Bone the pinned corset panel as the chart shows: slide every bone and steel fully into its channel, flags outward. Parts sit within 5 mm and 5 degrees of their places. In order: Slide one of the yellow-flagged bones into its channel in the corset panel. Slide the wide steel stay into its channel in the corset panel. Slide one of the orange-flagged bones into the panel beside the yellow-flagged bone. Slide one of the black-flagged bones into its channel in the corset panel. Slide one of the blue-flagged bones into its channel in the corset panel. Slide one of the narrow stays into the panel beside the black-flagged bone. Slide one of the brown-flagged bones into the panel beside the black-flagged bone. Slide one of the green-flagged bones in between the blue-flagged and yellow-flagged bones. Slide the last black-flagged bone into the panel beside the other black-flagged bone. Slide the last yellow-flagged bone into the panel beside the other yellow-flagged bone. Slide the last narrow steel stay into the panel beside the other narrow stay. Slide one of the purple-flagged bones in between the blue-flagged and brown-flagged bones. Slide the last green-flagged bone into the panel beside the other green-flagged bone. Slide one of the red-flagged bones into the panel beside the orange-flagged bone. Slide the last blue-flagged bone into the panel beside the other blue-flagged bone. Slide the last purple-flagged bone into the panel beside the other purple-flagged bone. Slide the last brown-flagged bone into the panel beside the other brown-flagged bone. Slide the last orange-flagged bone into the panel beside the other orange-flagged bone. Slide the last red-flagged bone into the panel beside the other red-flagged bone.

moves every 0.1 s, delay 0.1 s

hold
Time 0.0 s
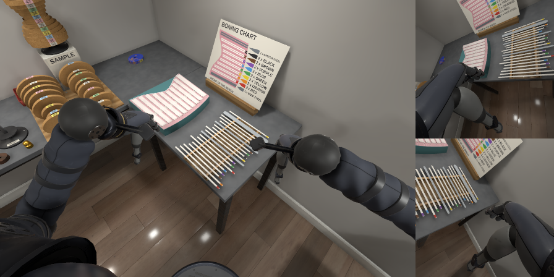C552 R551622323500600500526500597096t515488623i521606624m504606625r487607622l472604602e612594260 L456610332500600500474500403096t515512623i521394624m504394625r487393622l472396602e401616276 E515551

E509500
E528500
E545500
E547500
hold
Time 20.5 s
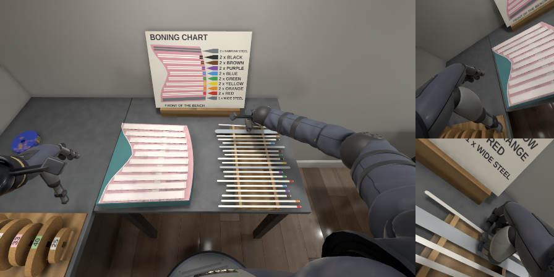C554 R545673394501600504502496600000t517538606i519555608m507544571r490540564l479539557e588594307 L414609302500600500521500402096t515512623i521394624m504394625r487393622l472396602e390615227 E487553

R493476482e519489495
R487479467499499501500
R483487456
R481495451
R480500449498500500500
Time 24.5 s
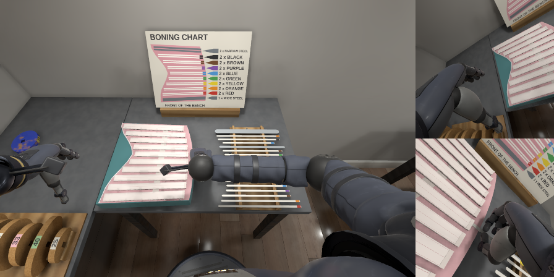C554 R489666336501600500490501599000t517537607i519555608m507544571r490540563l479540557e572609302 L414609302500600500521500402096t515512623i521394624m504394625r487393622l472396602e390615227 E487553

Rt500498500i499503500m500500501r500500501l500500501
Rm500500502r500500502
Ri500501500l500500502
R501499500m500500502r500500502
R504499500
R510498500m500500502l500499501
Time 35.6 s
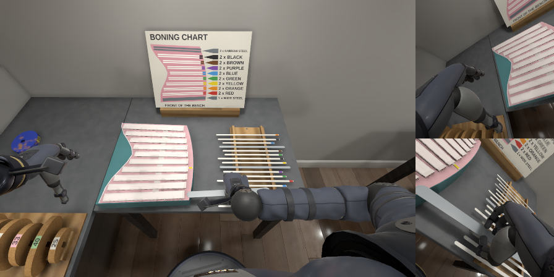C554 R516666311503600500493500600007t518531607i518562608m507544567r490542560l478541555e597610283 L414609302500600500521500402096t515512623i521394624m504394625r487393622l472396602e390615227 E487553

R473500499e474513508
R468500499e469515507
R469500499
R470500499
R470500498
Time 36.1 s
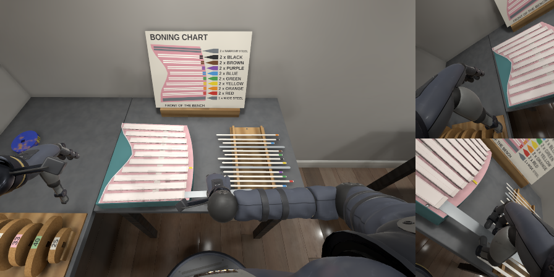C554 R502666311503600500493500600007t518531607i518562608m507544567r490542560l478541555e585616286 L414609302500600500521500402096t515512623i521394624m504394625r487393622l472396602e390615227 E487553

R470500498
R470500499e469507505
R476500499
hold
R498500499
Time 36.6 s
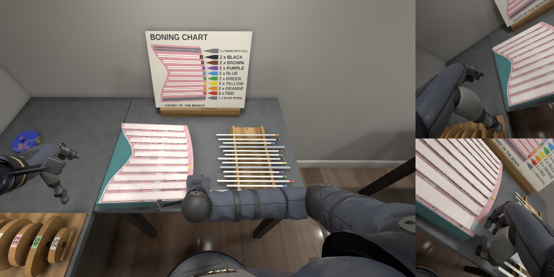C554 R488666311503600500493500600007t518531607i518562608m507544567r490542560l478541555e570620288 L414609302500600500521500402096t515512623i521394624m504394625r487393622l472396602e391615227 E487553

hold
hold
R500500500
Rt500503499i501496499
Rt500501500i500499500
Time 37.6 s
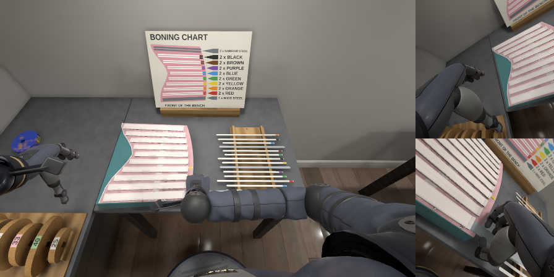C554 R488666311503600500493500600012t518527607i518565607m507544567r490542560l478541555e569620288 L414609302500600500521500402096t515512623i521394624m504394625r487393622l472396602e390615227 E487553

R504499500m500499505r500498503l501498503
R510498500499500500500m499500505r500499503l501499503
R522495501493501500500i500500501
R534493502488502500500r500500502l500500502
R544494500487501500500m500500501r500500502e543483500
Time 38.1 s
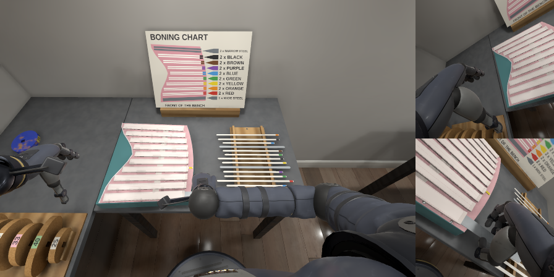C554 R495664311503600493494507600013t518527607i518566608m506544573r490540564l479539558e574619288 L414609302500600500521500402096t515512623i521394624m504394625r487393622l472396602e391615227 E487553

R550497497488501501500e549478497
R552499495488502501500e551475492
R551500494489502500500e548473489
R545501495490501500500e541472490
R537502496491501500500
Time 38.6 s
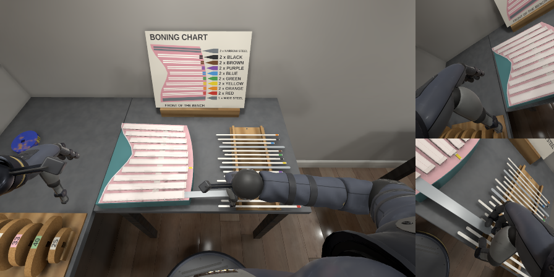C554 R521663308501596472496528596013t518527607i518566608m506544574r490540566l478539560e599607285 L414609302500600500521500402096t515512623i521394624m504394625r487393622l472396602e390615227 E487553

R520504497
R504507499498500500500
R492506500
R484502499
R473499499
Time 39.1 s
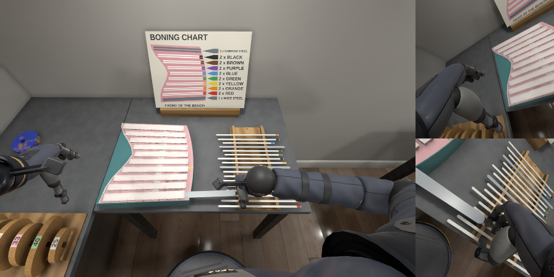C554 R526666306501594465497535594013t518527607i518566608m506544574r490540566l478539560e607602282 L414609302500600500521500402096t515512623i521394624m504394625r487393622l472396602e390615227 E487553

R464499499
R458499499
R456499498e458520513
R456498498e457517512
R458498498e458514509
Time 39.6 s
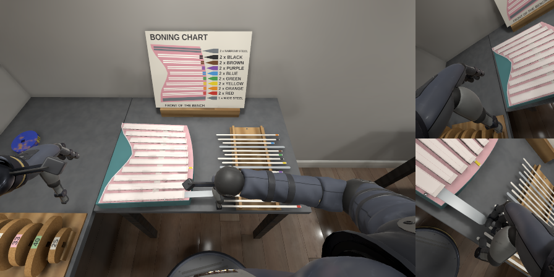C554 R503665305501594465497535594013t518527607i518566608m506544574r490540566l478539560e584615289 L414609302500600500521500402096t515512623i521394624m504394625r487393622l472396602e390615227 E487553

R462499499e461511507
R467499499e466508505
R475498499e475505504
R483497498
R490498499
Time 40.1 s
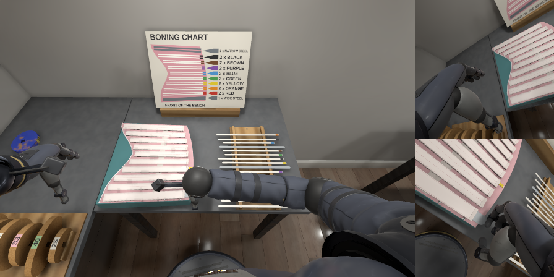C554 R488664305501594465497535594013t518527607i518566608m506544574r490540566l478539560e570618291 L414609302500600500521500402096t515512623i521394624m504394625r487393622l472396602e391615227 E487553

R494498500
R495500500
R495501500i500501500
Ri499501500
hold
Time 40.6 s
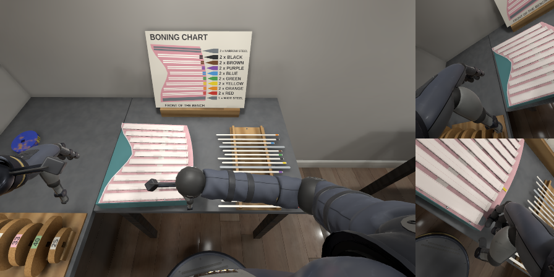C554 R484663305501594466497534594012t518527607i517566608m506544574r490540566l478539560e565619292 L414609302500600500521500402096t515512623i521394624m504394625r487393622l472396602e390615227 E487553

hold
R504498500502500500500t500505499i501496500
R511495503504501500500
R522495516504501500500i501495500
R530496530504501500500t500502500i500496500
R533499538503501500500
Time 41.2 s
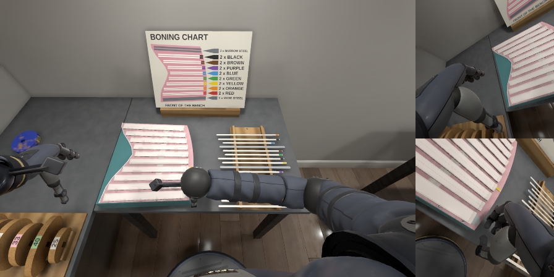C554 R490662308501595470498530595006t518532606i518562608m506544574r490540566l478539560e571618292 L414609302500600500521500402096t515512623i521394624m504394625r487393622l472396602e391615227 E487553

R532501541503500500500t500502500e530482508
R532503542503500500500t500498500e528482507
R532503542504501500500t500501499i501496499m500500499r500500499l501500499e525484504
R531503541504501500500t500499500i500499500m500500501r500500501l501500500e523485502
R532503541504501500500t500503499i500498499m500500499r500500499l500500499e520485502
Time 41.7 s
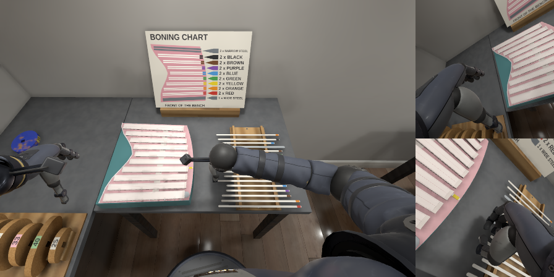C554 R507663330500597476499524597003t518533606i518559608m506544574r490540566l479539559e586609295 L414609302500600500521500402096t515512623i521394624m504394625r487393622l472396602e390615227 E487553

R532503541504501500500t500502501i500501501m500500501r500500501l500500501e518486502
R532503542504501500500
R531503541504501501500
R531503541504501501500
R532503541504500500500
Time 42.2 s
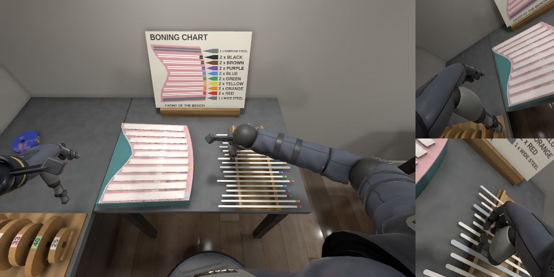C554 R526665355499599483500517599001t518535607i519559608m506543574r490540566l479539560e595601296 L414609302500600500521500402096t515512623i521394624m504394625r487393622l472396602e390615227 E487553

R532504542504500500500
R530507540504501500500
R528509537503501500500
R521509527
R512507517
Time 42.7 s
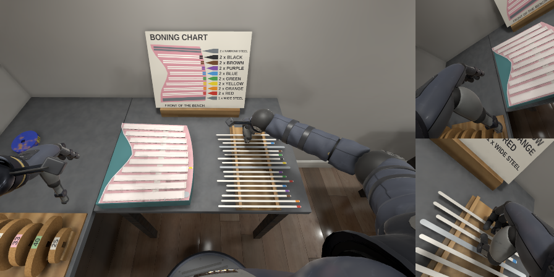C554 R541668375500599489501511599001t518535607i519559608m506543574r490540566l479539560e596599298 L414609302500600500521500402096t515512623i521394624m504394625r487393622l472396602e390615227 E487553

R505504508
hold
R500500499
hold
hold
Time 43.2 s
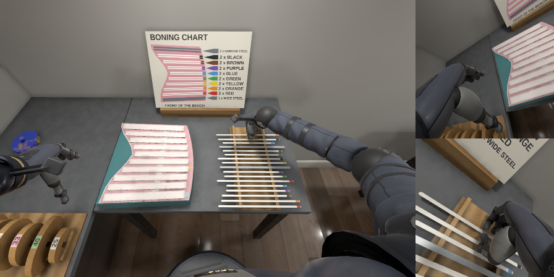C554 R544670379499599489501511599001t518535607i519559608m506543574r490540566l479539560e594599300 L414609302500600500521500402096t515512623i521394624m504394625r487393622l472396602e390615227 E487553

hold
R500505503e498499503
R500510505
R500510504
R500506502502500500500
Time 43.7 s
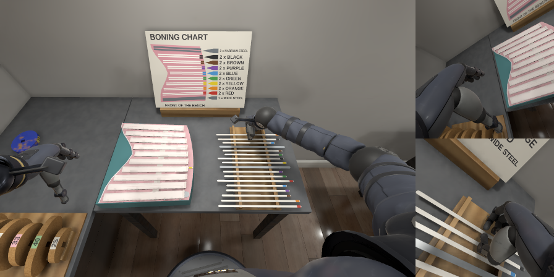C554 R545673381500599489501511599001t518535607i519559608m506543574r490540566l479539560e593598301 L414609302500600500521500402096t515512623i521394624m504394625r487393622l472396602e390615227 E487553

R500503502509500499500
R500500503514500499500
R500499502511500500500
R500500501
hold
